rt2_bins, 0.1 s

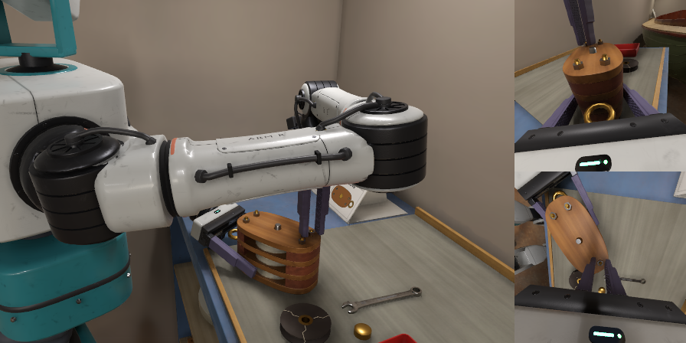R 480 -148 134, 0 0 -100, 93 -37 0, 22. L 438 -59 34, 25 -92 -31, -97 -26 0, 98. Base. Camera -59 -652 552, 58 72 -38, 79 -62 1

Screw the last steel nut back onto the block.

0 128 128 128 128 128 173 211 128 128 128 128 128 128 79 128 128 128
